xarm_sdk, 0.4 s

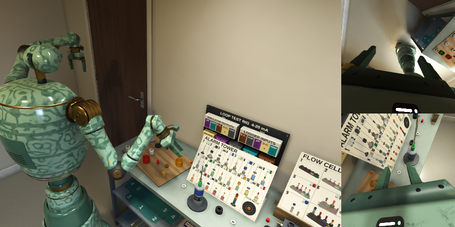R 247 -630 276, 18 -64 -74, -96 -28 1, 43. L 518 287 507, 0 0 -100, 0 -100 0, 110. Base. Camera -561 -900 943, 82 34 -46, 40 -91 4
right.set_servo_cartesian([247.4, -629.7, 276.0, 179.6, -42.0, -73.7])
right.set_gripper_position(333)
left.set_servo_cartesian([517.7, 286.6, 507.0, -179.9, -0.2, 0.1])
left.set_gripper_position(850)
base.move(0.0, 0.0, 0.0)

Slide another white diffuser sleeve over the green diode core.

right.set_servo_cartesian([303.2, -552.8, 259.4, 179.6, -41.7, -73.8])
left.set_servo_cartesian([517.9, 286.5, 507.0, -179.9, -0.2, 0.1])
